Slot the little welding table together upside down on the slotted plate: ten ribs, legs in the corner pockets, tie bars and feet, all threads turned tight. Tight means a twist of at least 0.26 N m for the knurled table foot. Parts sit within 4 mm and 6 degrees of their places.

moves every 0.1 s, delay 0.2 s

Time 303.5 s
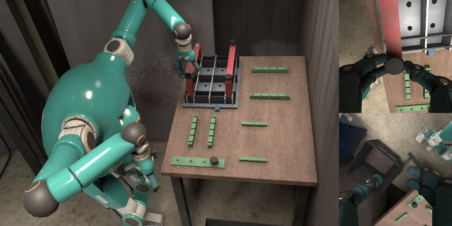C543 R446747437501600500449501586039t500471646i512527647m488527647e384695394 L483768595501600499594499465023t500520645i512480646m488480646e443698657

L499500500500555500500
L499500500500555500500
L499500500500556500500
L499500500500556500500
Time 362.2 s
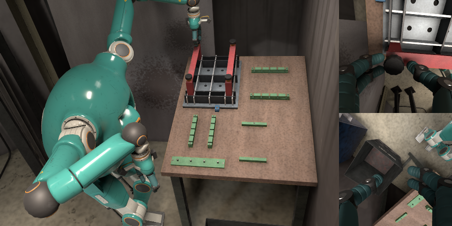C543 R446747437501600500449501586039t500471646i512527647m488527647e384696394 L498769662501600499494499400036t500527645i512474646m488474647e425692660

L500500501500445500500e499501501
L500500501500445500500
L501500501500445500500
L500501500500444500500
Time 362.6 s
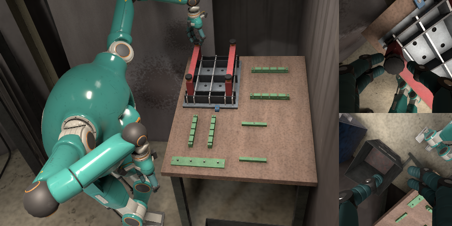C543 R446747437501600500449501586039t500471646i512527647m488527647e384695394 L498769662501600499562499421036t500527645i512474646m488474647e425692660

L500500500500444500500
L500500501500445500500
L499500501500445500500
L499500501500445500500e499500500
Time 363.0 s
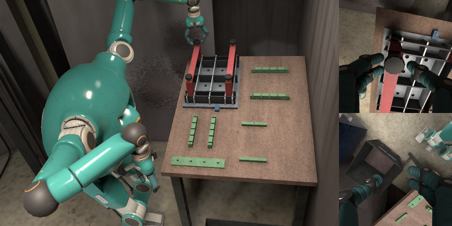C543 R446747437501600500449501586039t500471646i512527647m488527647e384695395 L498769663501600499600499504036t500527645i512474646m488474647e426691659

L499500500500445500500
L500500500500444500500
L499499501500444501500
L499500500500445501500
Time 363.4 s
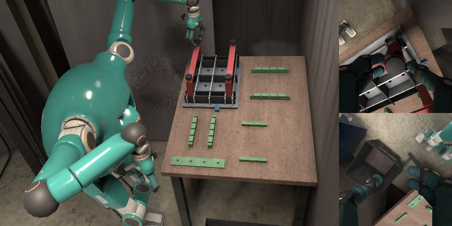C543 R446747437501600500449501586039t500471646i512527647m488527647e384695394 L498769663501600499565500576036t500527645i512474646m488474647e426690659

L499500500500445500500
L499500500500445500500e499499500
L499500499500445500500
L500500499500444500500
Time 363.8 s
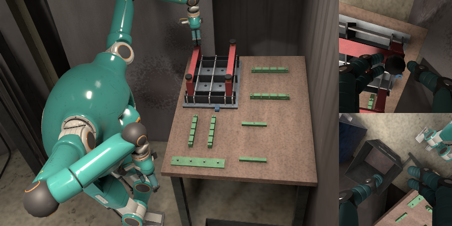C543 R446747437501600500449501586039t500471646i512527647m488527647e384695394 L497769663501600499487501599036t500527645i512474646m488474647e426689658

L500500500500444500500
L500500499500445500500
L500500499500449500500
L500500499500467500500e500501501
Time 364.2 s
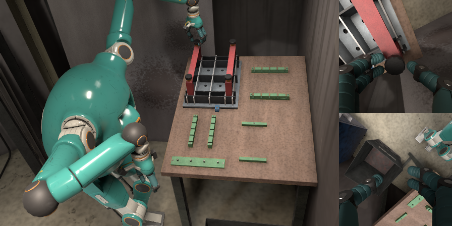C543 R446747437501600500449501586039t500471646i512527647m488527647e384695395 L497769663501600499418501557036t500527645i512474646m488474647e426688658

L500500500
hold
Lt500496500i500504500m500504500
Li500505500m500505500
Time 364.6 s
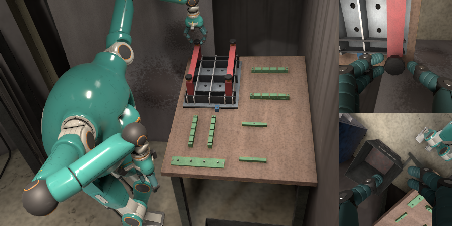C543 R446747437501600500449501586039t500471646i512527647m488527647e384694395 L497769662501600499402501521036t500527645i512474646m488474647e426687658

Lt500496500m500505500
Lt500496500i500505500m500505500
Lt500501500i500505500m500500499
Lt500501500i500505500
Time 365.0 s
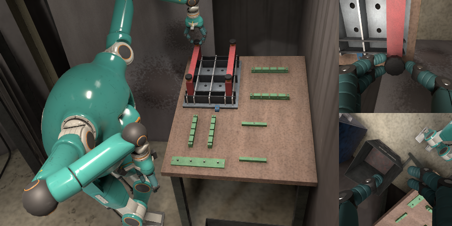C543 R446747437501600500449501586039t500471646i512527647m488527647e384694395 L497769662501600499402501521029t500524645i512478646m488478647e426687658

Lt500492498i500504499m500507498
Lt500479492i500512495m500516495
Lt500474489i500517493m500520494
Li500517493m500520493
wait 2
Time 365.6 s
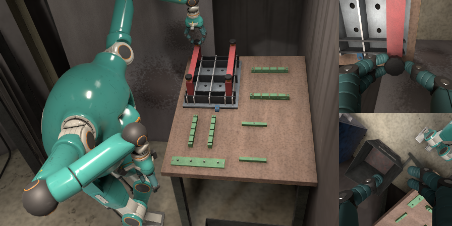C543 R446747437501600500449501586039t500471646i512527647m488527647e384694395 L497769662501600499402501521025t500522645i512481646m488479646e426687658

L500500500500521500500
L500500501500543500500
L500500501500551500500
L501500501500552500500
L501500501500552500500t500475489i500518493m500521493
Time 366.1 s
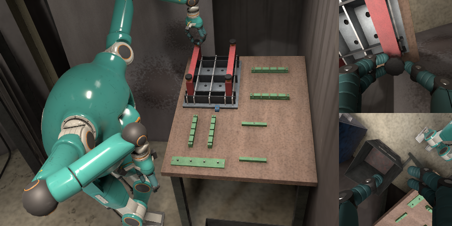C543 R446747437501600500449501586039t500471646i512527647m488527647e384694395 L497769663501600499414502550024t500522645i512481646m488479646e426688658

L501500500500552500500t500474488m500521492
L501500500500552500500i500519492m500522492e499505502
L501500500500552500500t500473487
L501500500500552500500t500471486i500521491m500524490
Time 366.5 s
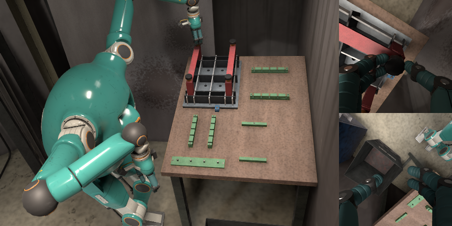C543 R446747437501600500449501586039t500471646i512527647m488527647e384694395 L497769663501600499484502599024t500521645i512481646m488480646e426688658

L501500500500552500500t500468484i500523490m500526489
L501500499500552500500i500524490m500527489
L501500499500552500500t500468483i500524489
L501500499500552500500m500527488
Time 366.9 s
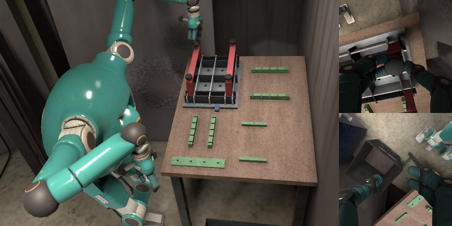C543 R446747437501600500449501586039t500471646i512527647m488527647e384695394 L498769663501600498550501587023t500521645i512482646m488480646e426690659

L501500499500552499500e498504502
L500500499500552499500
L500500499500552500500
L500500499500552500500
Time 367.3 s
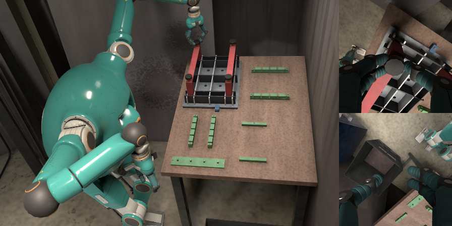C543 R446747437501600500449501586039t500471646i512527647m488527647e384695394 L498769663501600498596500527023t500521645i512482646m488480646e426691659

L500500499500552499500
L500500499500552499500
L500500499500552500500
L500500499500552500500
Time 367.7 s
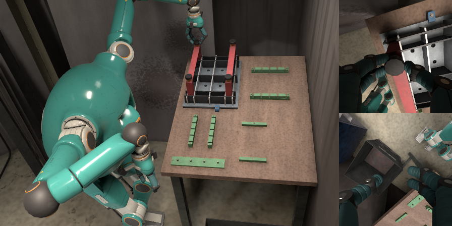C543 R446747437501600500449501586039t500471646i512527647m488527647e384696394 L498769663501600498582498443023t500521645i512482646m488480646e426691659

L499500499500552499500e497503502
L499500499500552499500
L499500499500552500500
L499500499500552500500
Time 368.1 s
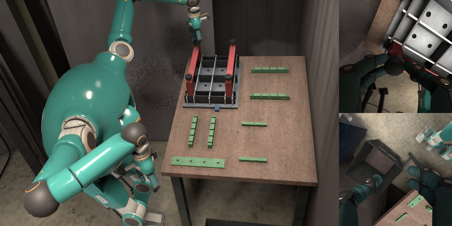C543 R446747437501600500449501586039t500471646i512527647m488527647e384695394 L498770662501600499518499402023t500521645i512482646m488480646e425692660

L499500499499551500500
L499500500499552500500
L499500500500550500500
L499499500500537500500
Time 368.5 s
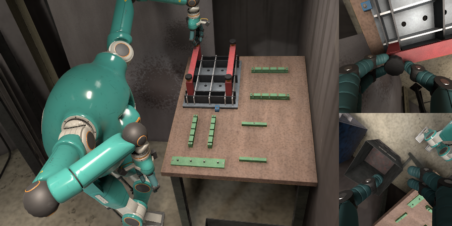C543 R446747437501600500449501586039t500471646i512527647m488527647e384695394 L498770662501600499444500417023t500521645i512482646m488480646e425692660

L499499500499524500500
L500500500499519500500
L500499500500518500500e499504502
L499499500500517500500
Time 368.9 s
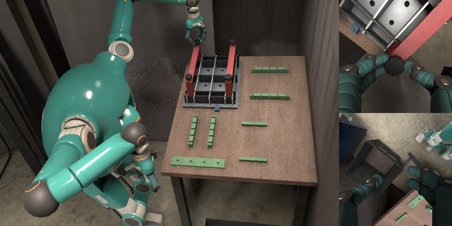C543 R446747437501600500449501586039t500471646i512527647m488527647e384695394 L497770662501600499412500452023t500521645i512482646m488480646e425692660

L500500500500516500500
L500499500500510501500
hold
hold
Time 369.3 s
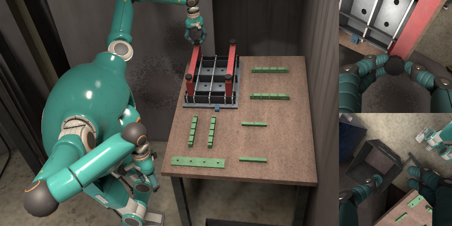C543 R446747437501600500449501586039t500471646i512527647m488527647e384695394 L497770662501600499403501476023t500521645i512482646m488480646e424693660

Lt500475489i500518493m500521492
Lt500491497i500506498m500507498
Lt500501500i500499500m500499500
Lt500502500i500498500m500498500
Lt500503500i500498500m500497500
Lt500503500i500498500m500497500
Li500498500
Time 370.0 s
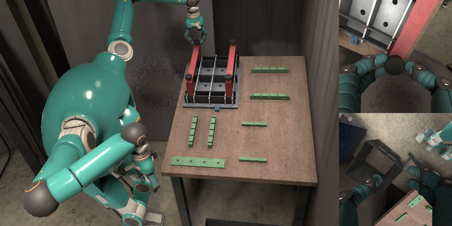C543 R446747437501600500449501586039t500471646i512527647m488527647e384695394 L497769662501600499402500478027t500523645i512479646m488478646e425693660

Lt500500499
L500501500500496500500t500501500i500497500m500499500
L500501500500477500500i500497500m500499500
L500500499500457500500
L500500500500448500500m500499500
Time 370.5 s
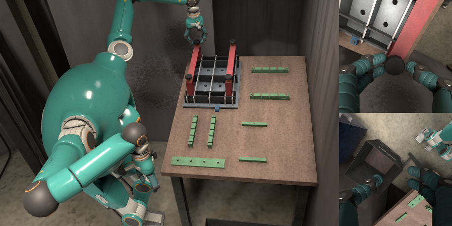C543 R446747437501600500449501586039t500471646i512527647m488527647e384695394 L497769662501600499403500477033t500526645i512476646m488475646e425693660

L500500500500446500500
L501500500500445500500
L501500500500445500500
L501500500500445500500t500501500e500501501
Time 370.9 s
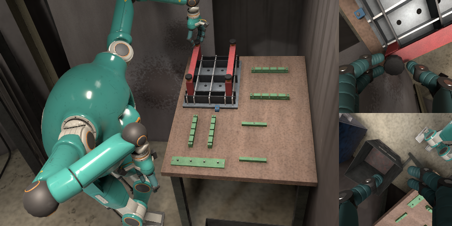C543 R446747437501600500449501586039t500471646i512527647m488527647e384695394 L497770662501600499442499418035t500527645i512474646m488474646e425692660

L501500500500449500500
L501500500500468500500
hold
hold
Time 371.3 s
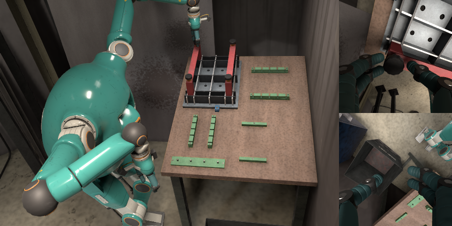C543 R446747437501600500449501586039t500471646i512527647m488527647e384694395 L498769662501600498519498402036t500527645i512474646m488474646e425692660

L500500500500500500500t500497500i500504500m500504500
Lt500496500i500505500
Lm500504500
Lt500496500i500505500m500499500
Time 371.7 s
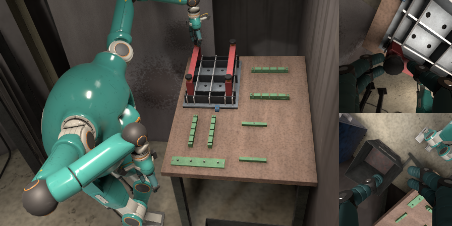C543 R446747437501600500449501586039t500471646i512527647m488527647e384694395 L498770662501600498529498404035t500527645i512475646m488475646e425692660

Lt500496500i500499500m500499500
Lt500499500i500499500
Lt500489497i500511497m500510498
Lt500478491i500521493m500520494
Lt500478490i500521492m500520493
Lt500477489i500521492m500520493
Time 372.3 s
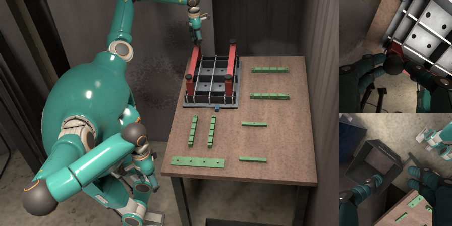C543 R446747437501600500449501586039t500471646i512527647m488527647e384694395 L498770662501600498529498404026t500521645i512479647m488477646e425692660

Lt500474488i500523491m500522492
Lt500471486i500525490m500524491
Lt500469483i500528488m500527489
L500499500500501500500
L500499500500510500500i500527488m500526489
L500499499500520500500
L499499499500524500500t500472486i500525490m500523491
L499499500500524500500t500469483i500527488m500526489
